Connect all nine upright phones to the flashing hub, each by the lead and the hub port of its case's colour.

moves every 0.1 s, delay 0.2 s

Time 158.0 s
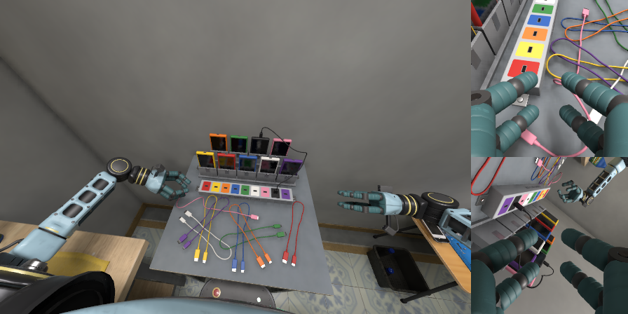C548 R589617310405521522470422445020t519482631i519519631m481518631r481482631e626571232 L451633330583556502503500400020t519518631i519482631m481482631r481518631e390595255

hold
hold
hold
R496498492494502501500 L505498498500497501500t500496500i500506500m500505500r500495500
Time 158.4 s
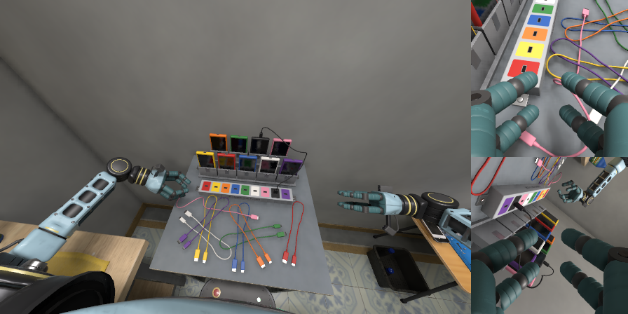C548 R589617310405521522470422445020t519482631i519519631m481518631r481482631e626571232 L451633330583556502503500400020t519518631i519482631m481482631r481518631e390595255

R492497485486503502500 L510496496500493501500
R484497481475506504500 L517495494500488501500t500496500r500495500
R475499482466508506500 L520495492500484501500t500496500i500506500m500505500r500495500
R465502486461510507500 L521495492501482501500t500496500i500506500m500505500r500495500
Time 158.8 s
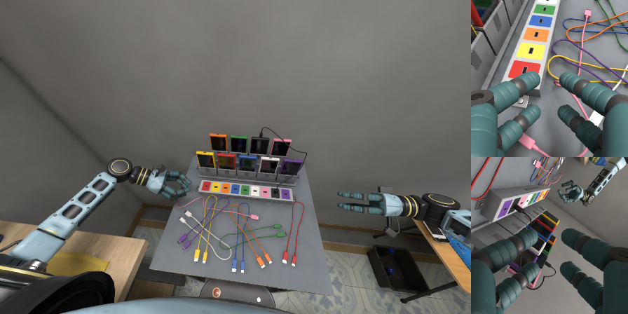C548 R587617308405522522470417453020t519482631i519519631m481518631r481482631e627567229 L453633330582557506508499400013t519515631i519486631m481485631r481514631e389594252

R458505490459510507500e500498491 L521496493501482501500t500496500i500506500r500495500
R452507494459511507500 L520498494501482500500t500496500i500506499m500505500r500495500
R449510497459511507500 L519499495501482499500t500496500m500505500r500495500
R445512499459512508500 L519500495501482499500t500496500i500503500m500505500r500495500
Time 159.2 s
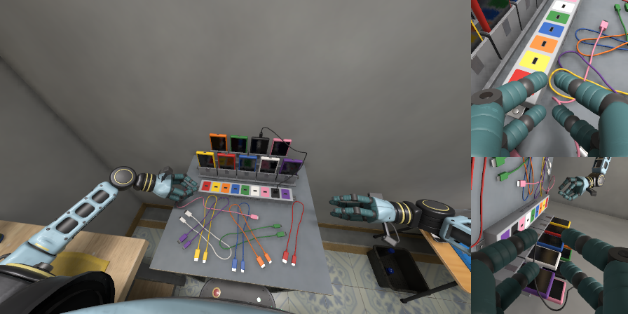C548 R576618304406525522474403497020t519482631i519519631m481518631r481482631e627565226 L460632329578558523528500404002t519510631i519492631m481490631r481509631e388593245

R443514501459512508500 L518501495501482499500t500495500m500504500r500497500
R441515503459512507500 L519503495501482498500t500495498i500508497m500508497r500492497
R441516505459513507500 L518503496502481498500t500490495i500517492m500516492r500484492
R441518506459513507500 L519505496502482497500t500496498i500508497m500507497r500493497
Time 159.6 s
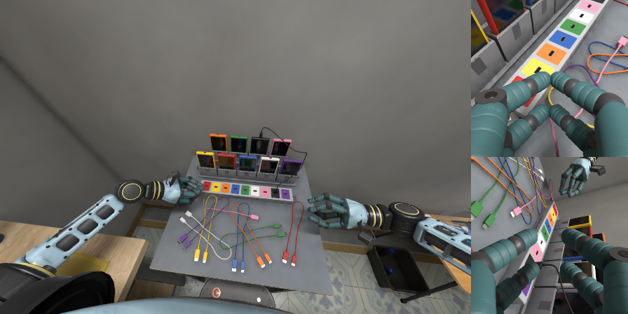C548 R558623304406527523486412545020t519482631i519519631m481518631r481482631e626572227 L467632328572558539547501412000t519507631i519493632m481493632r481507632e389595240

R443520507459514507500 L519506496502482497500
R446522508459514507500 L520510497502483497500t500497499i500506498m500506498
R449524509459514507500e485526528 L521515498502483498500i500506497m500506497r500494497
R454527509460514507500 L522519499502486498500m500505497
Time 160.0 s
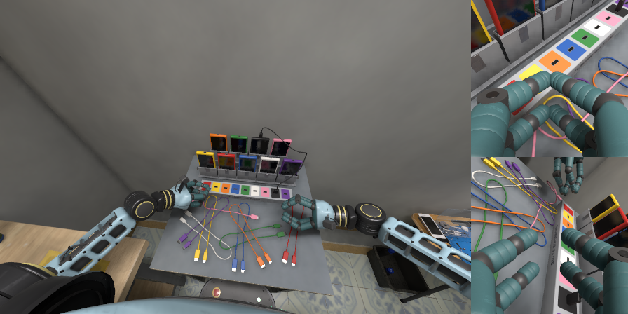C548 R539629306408530523502443582020t519482631i519519631m481518631r481482631e621582233 L473634327564555554564501424000t519507631i519495632m481494631r481506631e399603231

R460529509461514507500 L520521499502489498500t500497498
R470530507470511505500 L516519500i500505497r500495497
R480529505480508503500 L510516499t500498499
R489520502490504501500 L506510499500499500500
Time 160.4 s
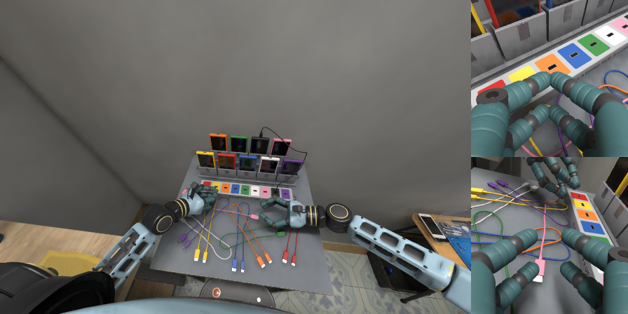C548 R524638309408533523520487597020t519482631i519519631m481518631r481482631e615590241 L480640327556552565576500435000t519507631i519495631m481493631r481506631e413611224

R495511500 Lt500498499m500505498r500495498e501501502
hold
hold
Lr500495498
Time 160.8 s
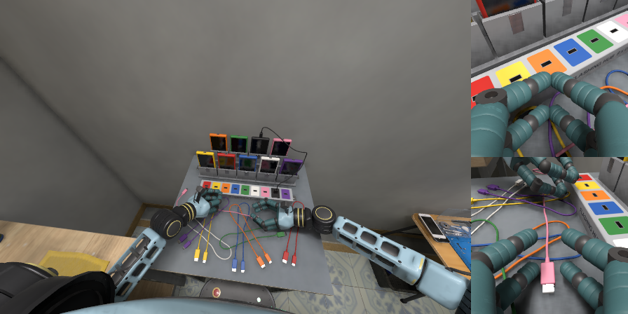C548 R520644310409534523525500597020t519482631i519519631m481518631r481482631e613593243 L482643327555551566577500436000t519507631i519495631m481494631r481506631e415612224

Li500504498m500504498
hold
hold
R501499500 Lt500498499
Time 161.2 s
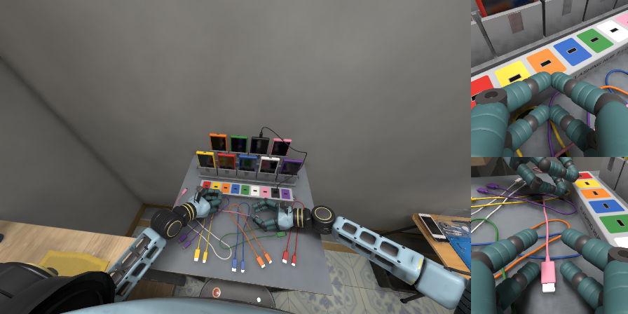C548 R520645310409534523525500597020t519482631i519519631m481518631r481482631e613593243 L482643327555552566577500436000t519507631i519495631m481493631r481506631e414612224

Lr500496498
hold
hold
hold
